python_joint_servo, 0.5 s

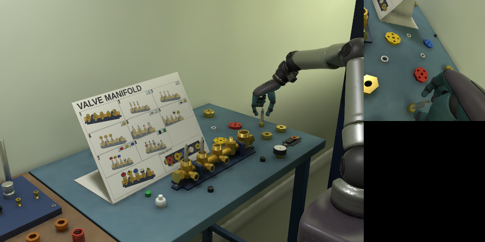R joints 57 50 30 62 16 66 -84, 574 -311 60, 0 1 -100, 77 64 1, 15, tips 15 26 124, 15 68 125, 6 44 74, -10 41 66, -21 39 59. Torso joints 602. Base. Camera -229 935 632, 65 -65 -38, -71 -70 -1
arm.servo_j([1.002, 0.868, 0.517, 1.073, 0.276, 1.144, -1.472])
arm.gripper.move(0.015)
arm.move_thumb(0.015, 0.026, 0.124)
arm.move_index(0.015, 0.068, 0.125)
arm.move_middle(0.006, 0.044, 0.074)
arm.move_ring(-0.010, 0.041, 0.066)
arm.move_little(-0.021, 0.039, 0.059)
torso.move(0.602)
base.move(0.000, 0.000, 0.000)

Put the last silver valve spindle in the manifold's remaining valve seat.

arm.gripper.move(0.005)
arm.move_thumb(0.015, 0.032, 0.124)
arm.move_index(0.015, 0.061, 0.125)
arm.move_ring(-0.010, 0.040, 0.065)
